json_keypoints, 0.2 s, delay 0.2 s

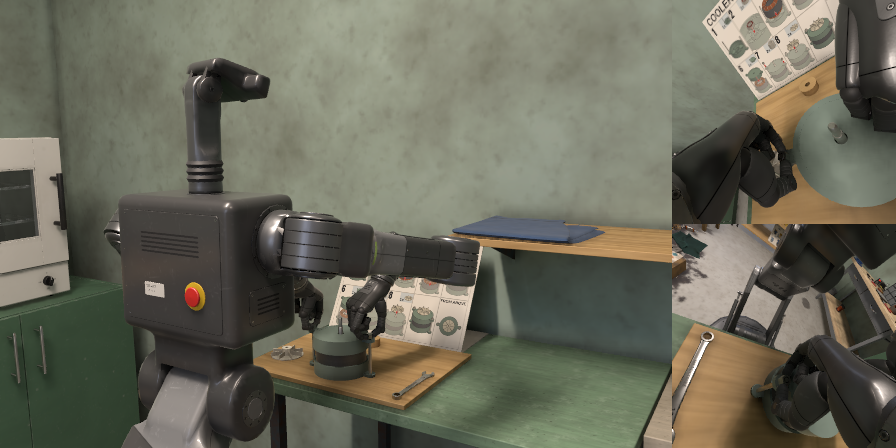R 410 -85 104, 1 0 -100, -95 32 -1, 3, tips 17 33 107, 18 59 108, 7 43 74, -10 40 66, -21 39 60. L 404 74 104, 0 0 -100, -97 -24 0, 3, tips 17 -33 106, 18 -59 108, 6 -43 74, -10 -40 66, -21 -40 59. Base. Camera -832 -853 595, 82 56 -15, 56 -83 -2
{"right": {"points": [408.9, -84.8, 223.8, 420.9, -88.2, 103.8, 398.9, -80.8, 103.7], "thumb": [17.3, 33.0, 106.5], "index": [18.3, 59.1, 108.4], "middle": [6.7, 43.4, 74.2], "ring": [-9.9, 40.2, 66.3], "little": [-21.3, 38.6, 59.9]}, "left": {"points": [404.0, 74.0, 224.0, 392.7, 70.9, 104.0, 415.4, 76.5, 104.0], "thumb": [17.5, -32.6, 106.4], "index": [18.2, -58.6, 108.4], "middle": [6.3, -43.4, 74.1], "ring": [-9.8, -40.3, 66.1], "little": [-21.0, -39.5, 59.0]}, "base": [0.0, 0.0, 0.000]}

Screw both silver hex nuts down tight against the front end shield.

{"right": {"points": [410.8, -83.8, 223.9, 418.7, -90.9, 103.9, 404.2, -77.1, 103.8], "thumb": [18.2, 38.6, 103.7], "index": [19.9, 51.8, 104.5], "middle": [6.7, 43.4, 72.2], "ring": [-9.9, 40.2, 63.8], "little": [-20.8, 39.1, 57.9]}, "left": {"points": [406.1, 72.9, 223.8, 396.0, 74.8, 103.9, 415.6, 70.9, 103.8], "thumb": [18.5, -42.1, 101.8], "index": [20.4, -49.0, 103.1], "middle": [6.3, -43.4, 71.6], "ring": [-9.8, -40.4, 63.6], "little": [-21.0, -39.5, 56.0]}, "base": [0.0, -0.1, 0.000]}
